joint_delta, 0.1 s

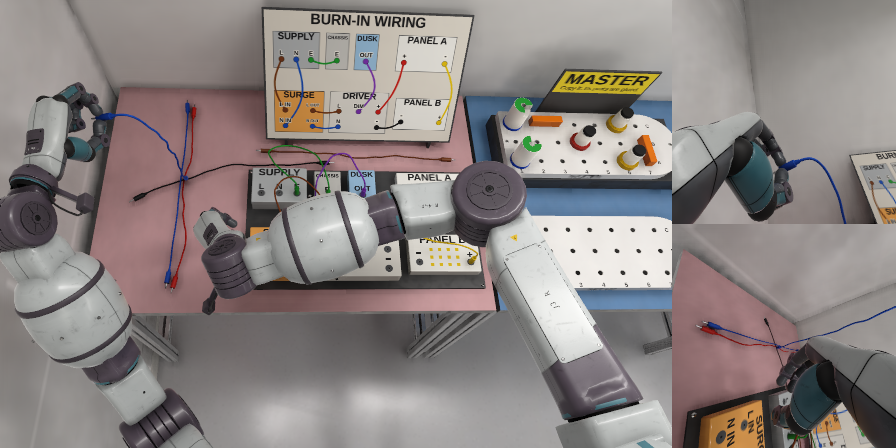R joints 97 3 -103 92 39 -82 57, 679 215 158, 26 -42 -87, 85 52 0, 33, tips 21 31 153, 34 85 155, 9 85 155. L joints 51 24 13 94 54 -65 -1, 840 395 430, 58 -49 -66, -78 -7 -63, 0, tips 24 -45 132, 27 -70 135, 9 -56 78. Torso joints 552. Base. Camera 216 198 1201, 38 -18 -91, -28 -96 7

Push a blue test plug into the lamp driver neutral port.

R500500500500500500500501t500499500i500500500 L510489482498496501504501t502490495i502510495m500500500 B500500500
